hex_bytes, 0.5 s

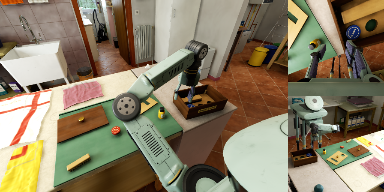R 193 433 529, -6 100 0, 100 6 -5, 60. Base. Camera 567, -2 62 78, 100 3 0

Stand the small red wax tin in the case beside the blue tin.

5AF28C8D27B680D80B80E800800800
